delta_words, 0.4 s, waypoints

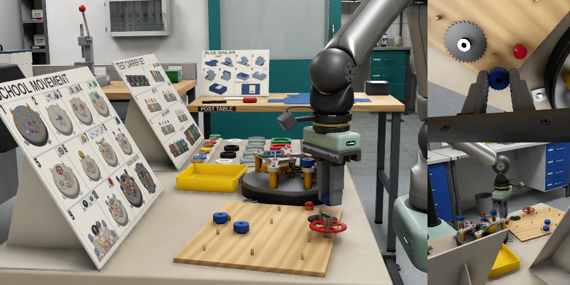R 202 300 1014, 0 100 1, -41 -1 91, 24. Base. Camera 337, 0 19 98, 100 2 0

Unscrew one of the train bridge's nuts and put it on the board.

R down 14 cw 2 close 24 B500500500
